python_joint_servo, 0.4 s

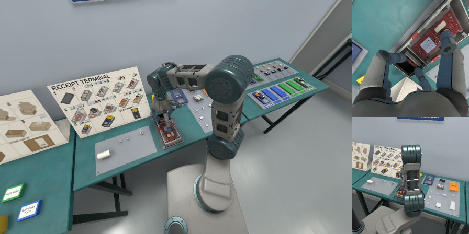R joints 19 -67 10 111 0 59 -61, 445 205 60, 0 0 -100, -33 94 0, 36, tips 0 -28 157, 99 0 155, 0 28 157, -99 0 155. Torso joints 476. Base. Camera 13 159 636, 59 -4 -81, -6 -100 0
arm.servo_j([0.325, -1.172, 0.168, 1.944, 0.000, 1.027, -1.059])
arm.gripper.move(0.036)
arm.move_thumb(0.000, -0.028, 0.157)
arm.move_index(0.099, 0.000, 0.155)
arm.move_middle(0.000, 0.028, 0.157)
arm.move_ring(-0.099, 0.000, 0.155)
torso.move(0.476)
base.move(0.000, 0.000, 0.000)

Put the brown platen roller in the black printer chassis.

arm.gripper.move(0.047)
arm.move_thumb(0.000, -0.033, 0.158)
arm.move_index(0.123, 0.000, 0.139)
arm.move_middle(0.000, 0.033, 0.158)
arm.move_ring(-0.124, 0.000, 0.138)
